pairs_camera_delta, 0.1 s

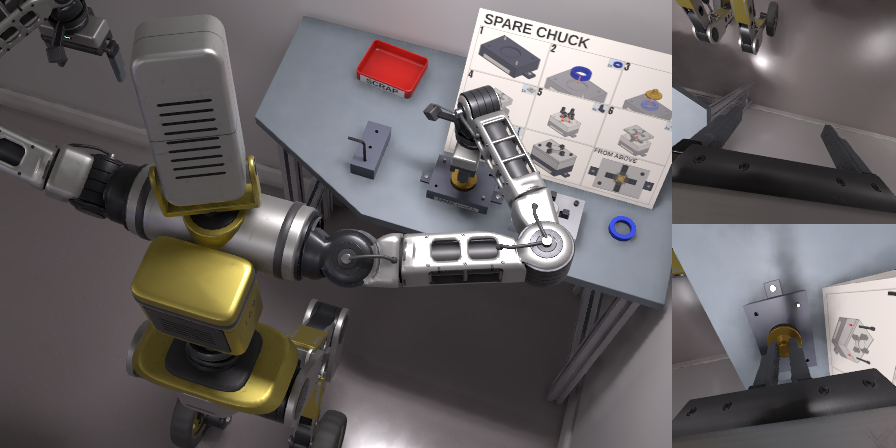R 249 -101 1573, 2 47 88, 34 -83 44, 15. L -449 -289 1497, 2 47 88, -95 -26 17, 110. Base. Camera 1408, -2 -47 -88

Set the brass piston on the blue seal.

R: position x=+0 y=-2 z=-4 rotation rx=+0.1 ry=+0.0 rz=+0.0 grip=-15 | L: position x=+0 y=+0 z=+0 | base forward=+0 left=+0 turn_left=+0.0
